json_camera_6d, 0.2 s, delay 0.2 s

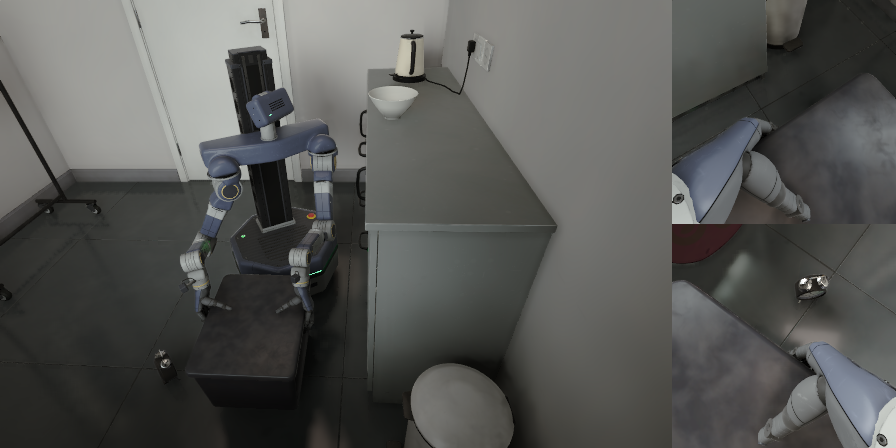R -428 345 1356, 75 64 18, -66 67 35, 96, tips 15 -12 123, 21 106 124, 4 107 125, -12 106 122, -28 104 102. L -163 353 1343, -60 78 16, -80 -60 -4, 96, tips 16 13 123, 21 -109 123, 4 -109 125, -12 -107 122, -28 -104 102. Camera 1353, -4 -81 -59
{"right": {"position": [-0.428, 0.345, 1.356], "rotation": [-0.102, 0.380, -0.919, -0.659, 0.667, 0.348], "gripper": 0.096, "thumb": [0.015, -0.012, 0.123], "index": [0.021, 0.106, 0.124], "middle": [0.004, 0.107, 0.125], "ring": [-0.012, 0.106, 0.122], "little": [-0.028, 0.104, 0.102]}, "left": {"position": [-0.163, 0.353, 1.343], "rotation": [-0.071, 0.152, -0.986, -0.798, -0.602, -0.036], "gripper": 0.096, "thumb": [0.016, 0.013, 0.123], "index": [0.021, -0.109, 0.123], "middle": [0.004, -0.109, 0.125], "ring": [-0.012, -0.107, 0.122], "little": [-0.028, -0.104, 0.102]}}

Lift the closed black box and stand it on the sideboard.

{"right": {"position": [-0.405, 0.320, 1.339], "rotation": [-0.085, 0.376, -0.923, -0.595, 0.724, 0.350], "gripper": 0.089, "thumb": [0.015, -0.012, 0.123], "index": [0.021, 0.081, 0.129], "middle": [0.004, 0.077, 0.126], "ring": [-0.012, 0.100, 0.124], "little": [-0.028, 0.104, 0.102]}, "left": {"position": [-0.189, 0.327, 1.325], "rotation": [-0.080, 0.142, -0.987, -0.755, -0.655, -0.033], "gripper": 0.091, "thumb": [0.014, 0.010, 0.123], "index": [0.022, -0.092, 0.128], "middle": [0.004, -0.075, 0.125], "ring": [-0.012, -0.093, 0.125], "little": [-0.029, -0.104, 0.102]}}
